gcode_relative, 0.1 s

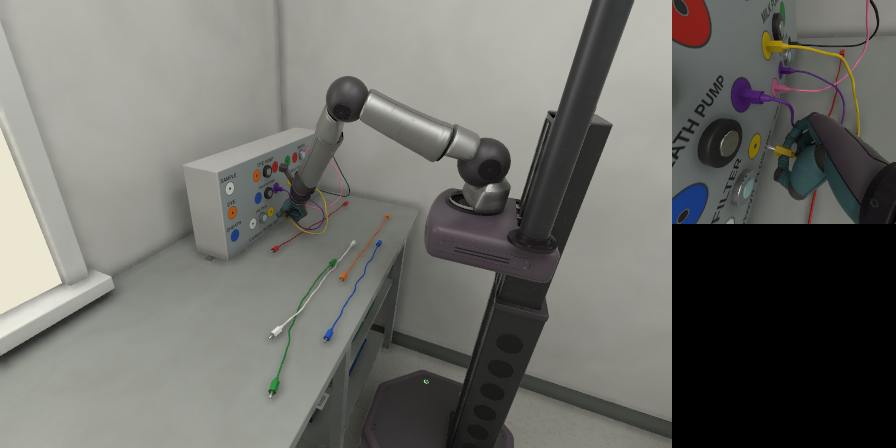R 691 -98 903, 63 19 -75, -5 -95 -29, 1, tips 17 35 105, 19 58 107, 7 45 62, -10 43 55, -22 42 50. Base. Camera 73 862 1455, 34 -82 -45, -92 -40 4

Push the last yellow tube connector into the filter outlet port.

G91 G1 X0.2 Y0.3 Z-0.2 A0.0 B0.0 C0.0 S0.0
M100 (thumb) -1.0 -3.6 3.4
M100 (index) -0.8 3.2 3.5
M100 (middle) 0.0 0.5 -1.0
M100 (ring) -0.5 0.5 -1.0
